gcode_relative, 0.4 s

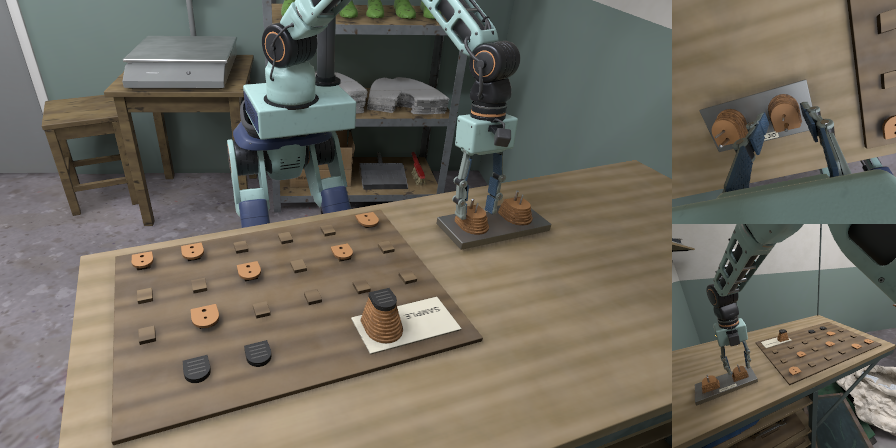R 590 238 890, 13 0 -99, 0 -100 0, 59. Base. Camera 1287 -323 1407, -78 29 -56, 33 94 2

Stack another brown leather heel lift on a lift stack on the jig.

G91 G1 X-6.5 Y-15.1 Z32.4 A0.1 B0.2 C0.0 S58.9
